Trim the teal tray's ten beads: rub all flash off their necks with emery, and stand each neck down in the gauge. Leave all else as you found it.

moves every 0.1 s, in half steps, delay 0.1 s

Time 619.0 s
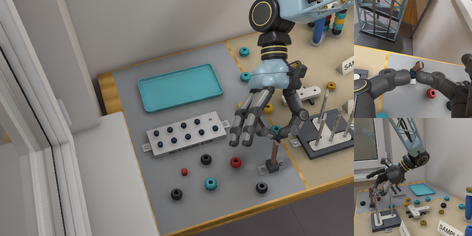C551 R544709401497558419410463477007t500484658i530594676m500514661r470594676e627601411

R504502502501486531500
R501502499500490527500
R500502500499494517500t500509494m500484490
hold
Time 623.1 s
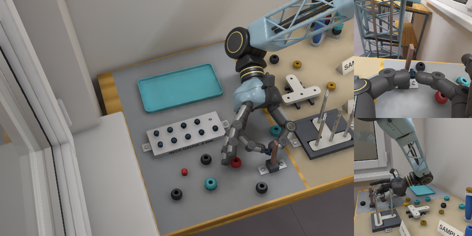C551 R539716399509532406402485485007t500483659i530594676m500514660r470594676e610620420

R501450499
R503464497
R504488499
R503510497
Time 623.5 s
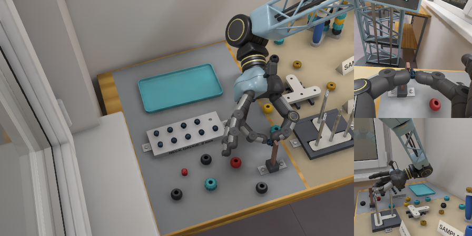C551 R539709399509533406402485485007t500483659i530595676m500514660r470594676e612615418

R503528497
R503540497e502534511
R503546497e501538513
R503546497
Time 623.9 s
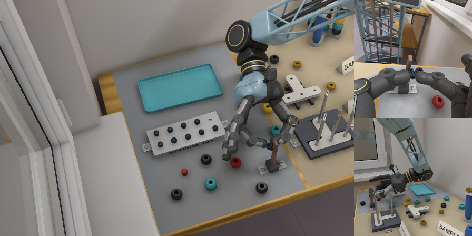C551 R540715399509532406402485485008t500483659i530594676m500514660r470594676e612618419

R499536499
R496524501
R496500501
R499476501
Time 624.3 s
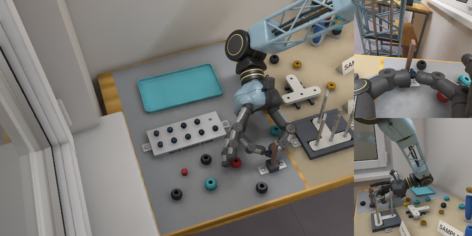C551 R539721399509532406402485485007t500483659i530594676m500514660r470594676e610624421

R501456499
R501448499
R500450500
R501464499
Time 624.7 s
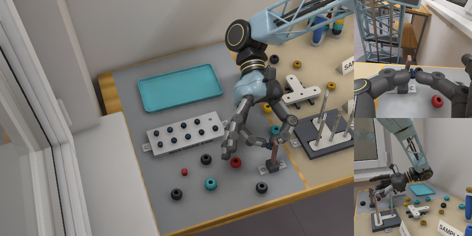C551 R539712399509533406402485485007t500483659i530594676m500514660r470594676e612618419

R504488499
R504510496
R503530497
R503542497
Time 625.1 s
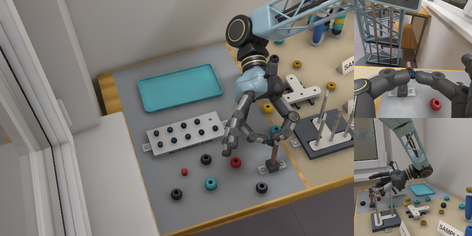C551 R540710399509533406402485485008t500483659i530594676m500514660r470594676e612615418

R503548497
R503544497
R499536499
R496522501
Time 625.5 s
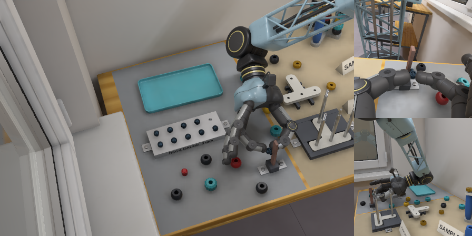C551 R540720399509532406402485485007t500483659i530594676m500514660r470594676e610623421

R496500501
R499476501
R501456499
R500448500
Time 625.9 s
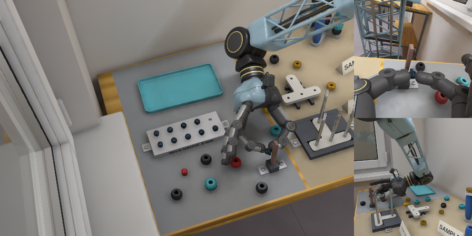C551 R539716399509532406402485485007t500483659i530594676m500514660r470594676e611620420

R499454501
R499466501
R499480501
R498492504
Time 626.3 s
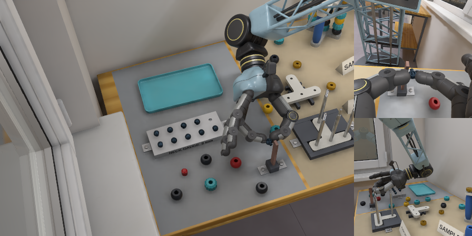C551 R539708399509533406402485485007t500483659i530594676m500514660r470594676e612615418

R498498504m500485491
hold
hold
hold
R497500506
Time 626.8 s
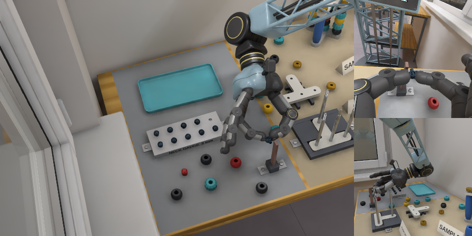C551 R539708400509532406402485485007t500483659i530594676m500514660r470594676e611615418

R497500511501500501500
R502502511508496512500
R508502506514494522500
R513500502518492529500
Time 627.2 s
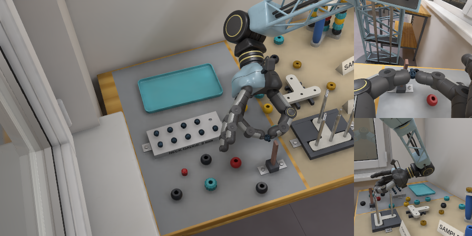C551 R538709401509535407403482484007t500483659i530594676m500514660r470594676e612615418

R514500504521492532500
R515500505520494534500
R517500504517496533500
R517502504515498535500
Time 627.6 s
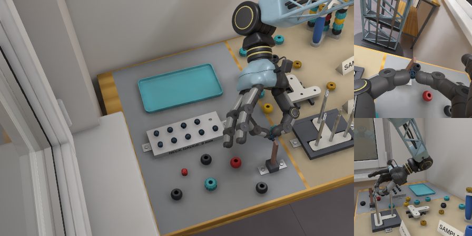C551 R542709402503550414412461474007t500483659i530594676m500514660r470594676e624608415

R515502502514498533500
R514502495510498526500e557498489
R511500488506500516500
R506500489
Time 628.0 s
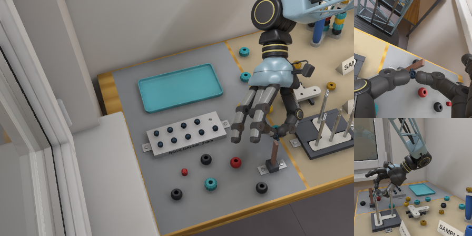C551 R544710402494557418422447468007t500483659i530594676m500514660r470594676e633607413

R502500496500500503500
R500500500
hold
hold
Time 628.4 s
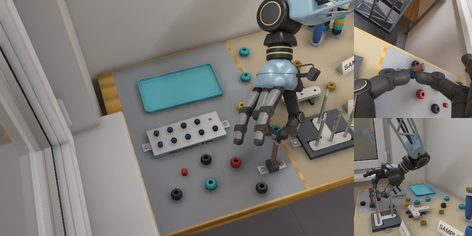C551 R545710401492558419424444468007t500483659i530595676m500514660r470594676e636607412

hold
R498496507
R495490515501502499500t500509494m500486492
R486484526506510497500m500487492
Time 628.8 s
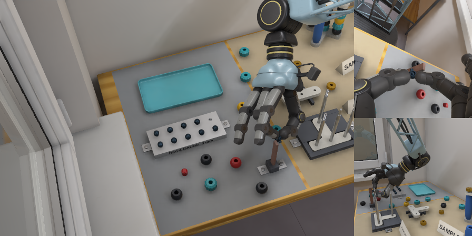C551 R545709402492558419424444468007t500483659i530595676m500514660r470594676e636607412

R476484533513520496500t500508495m500487493
R460498539526538493500m500488493e515458475
R447516543539554489500e515440465
R440524544543562485500
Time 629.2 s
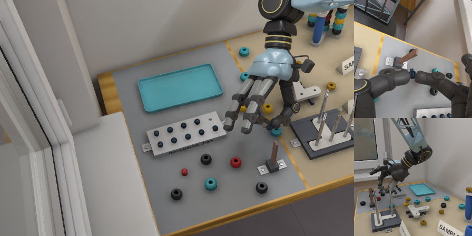C551 R538708410479569430415452478007t500483659i530595676m500514660r470594676e637598408

R434526543546562483500
R436526542544556480500
R444522537538548479500e413420455
R450520531535544479500e414440462
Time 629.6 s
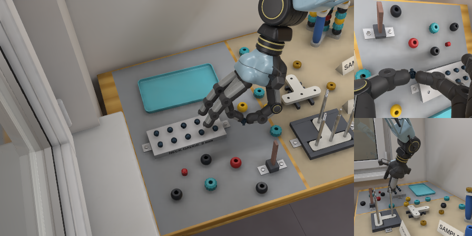C551 R524714420469589466405468504007t500483659i530595676m500514660r470594676e623580398

R452520530532540479500e407452466
R455516527528534480500e401460468
R458514525524530481500e398468468
R462514524522528480500e395476468
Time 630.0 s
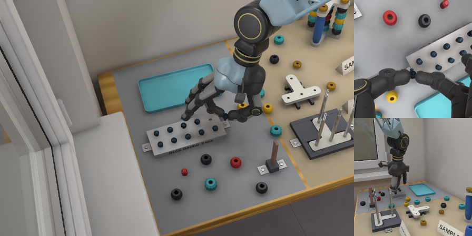C551 R514719427477597492405479525007t500483659i530595676m500514660r470594676e604572393

R463516522521526481500e398486471
R471522518516520485500
R482524513512512489500
R491516505507506493500
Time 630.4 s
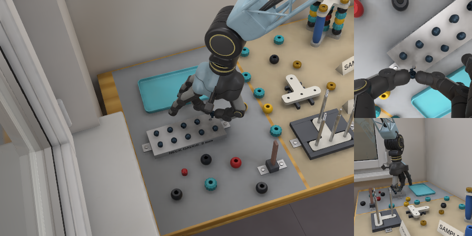C551 R508723432488599507409487539007t500483659i530595676m500514660r470594676e586571389

hold
hold
hold
hold
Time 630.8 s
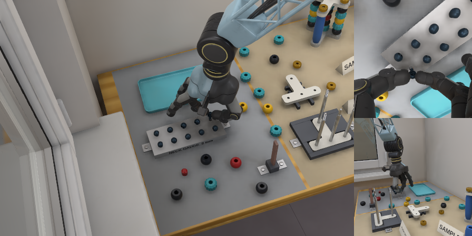C551 R507724432490599509409488540007t500483659i530595676m500514660r470594676e584571388

R500500500
hold
R500504500501500499500
R501508499504500499500
R501510499506500497500
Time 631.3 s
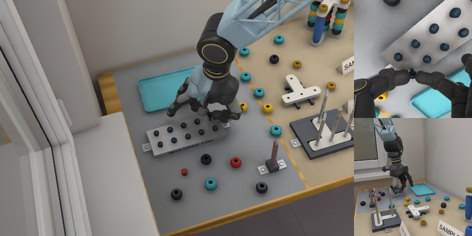C551 R507725432491599510409488540007t500483659i530595676m500514660r470594676e582571387

R501508499510502496500
R499504499513502494500
R497502497517502492500
R499502499519502491500
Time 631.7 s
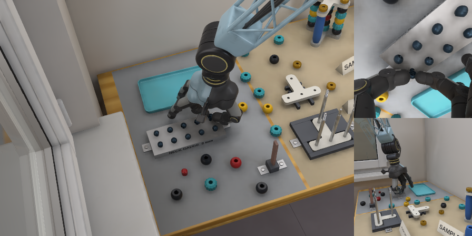C551 R507726432494598517409488540007t500483659i530595676m500514660r470594676e573569381

R499500496520502493500
R499500496520502493500
R499502496519504491500
R499502496520504490500
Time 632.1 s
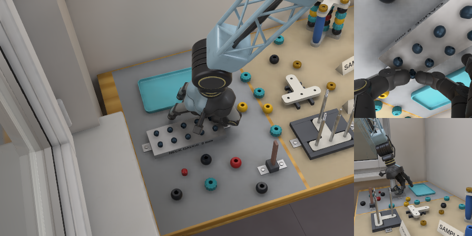C551 R507727432500595531409487539007t500483659i530595676m500514660r470594676e560566370

R499502496520502490500
R499502496520502490500
R499504496520502490500
R499502496516502494500m500489494
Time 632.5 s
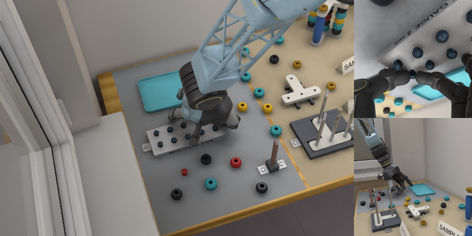C551 R507727431507590544409487540007t500483659i530595676m500514660r470594676e546567359

hold
hold
hold
hold
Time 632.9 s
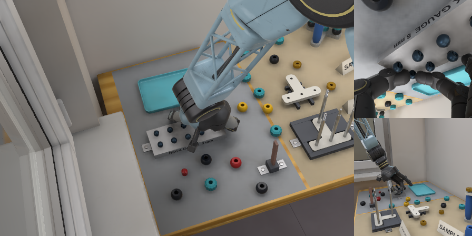C551 R507727431509587548409487540008t500483659i530595676m500514660r470594676e543567356

Rt500505496m500493496
Rt500501499m500498499
Rt500499500m500501500
hold
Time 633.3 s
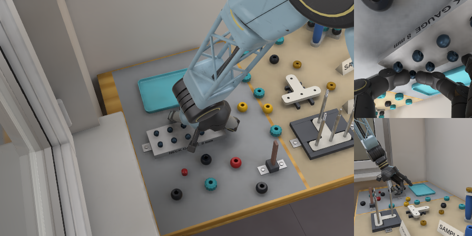C551 R507727431509587548409487540008t500483658i530595676m500514660r470594676e543567356

Rt500498500m500501500
Rm500502500
Rt500496500i500502499m500503500r500502499
Rt500496500
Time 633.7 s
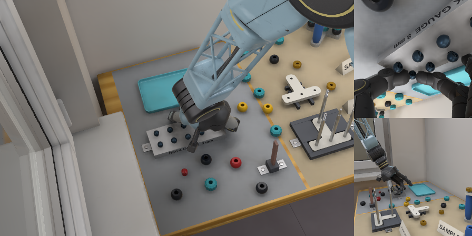C551 R507727431509587548409487540011t500482658i530595676m500516660r470595676e543567356

Rt500496501
Rt500497501
Rt500497501
hold
R501498501
R501488501
R500478500t500500501i500502499r500502499
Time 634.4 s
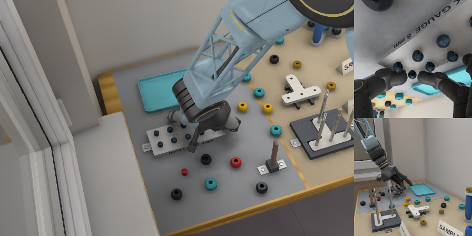C551 R507727431509587548409487540017t500478658i530596675m500518660r470596675e544567356

R500476500t500502500i500514493r500515492
R500482500i500517491r500520489
R500490500t500502499i500516490r500517490
Rt500502499i500515489r500515489
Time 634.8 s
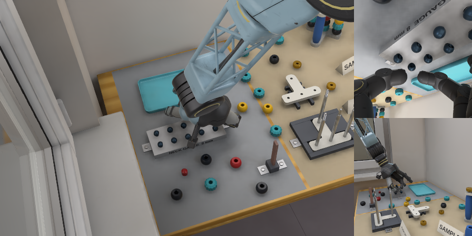C551 R507723431509587548409487540016t500478659i530607670m500518660r470607669e546564355

Ri500512490r500510492
Ri500510493r500508494
hold
Rr500502498
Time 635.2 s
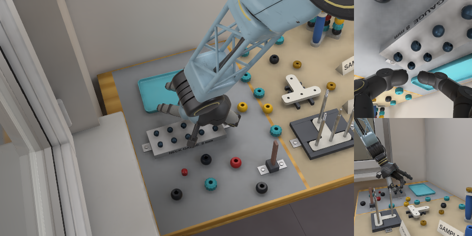C551 R507722431509587548409487540015t500480658i530623658m500518660r470624658e546564355

R501494501t500498500i500501499m500503500
R503474500499500501500t500494500m500506500
R511454498494500503500t500491500m500509500
R531444496486498505500t500489500m500511500r500503497e572458502
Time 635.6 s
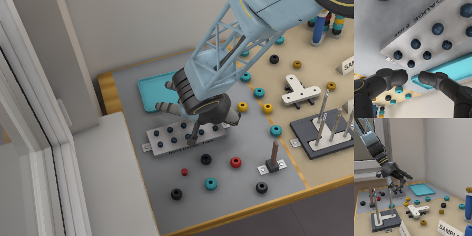C551 R507720431508587548409487540018t500479658i530624657m500520660r470621661e548563355

R545442497478496506500r500503497e589454503
R551444497474496507500r500503497e595456506
R550448495474498510500t500497500r500503497e592464509
R550452495474498510500r500503497e589470509
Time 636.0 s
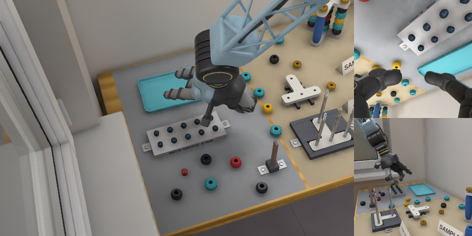C551 R515708430504593537409489539038t500469658i530625657m500530660r470619662e565553355

R550454495473498509500r500503497e583476506
R553450496473498509500r500503497e576478501
R557448494471498510500e568480495
R551452494473496509500r500505496e557484494
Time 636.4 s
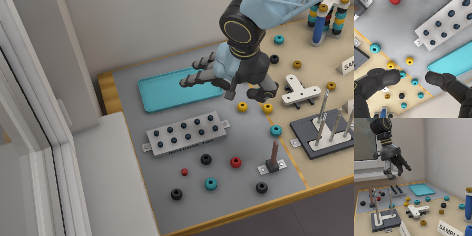C551 R526698428497598519409490539040t500467658i530625657m500531660r470616664e582547355

R537464496477496507500e544492501
R521478500486500505500
Rr500505496
Rr500505496
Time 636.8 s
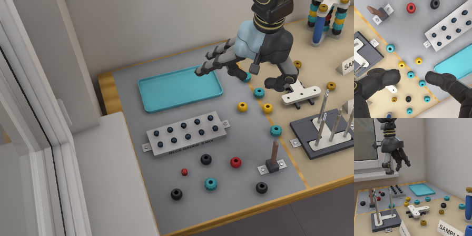C551 R534690427492600505408491539041t500467658i530625657m500531660r470620661e591545354

hold
hold
hold
hold
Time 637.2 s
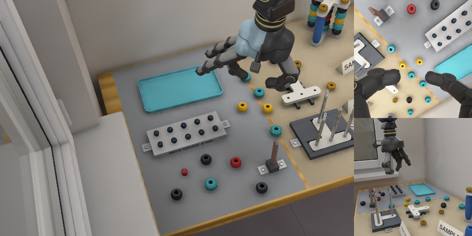C551 R534690427492600504409491539041t500467658i530625657m500531660r470624657e592545354

hold
hold
hold
hold
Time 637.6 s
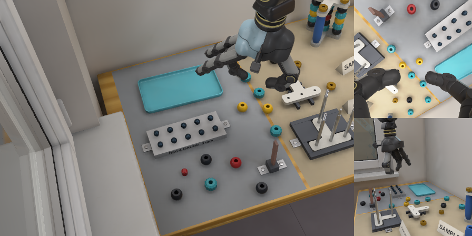C551 R534690427492600504409491539041t500467658i530625657m500531660r470625657e592545354

hold
hold
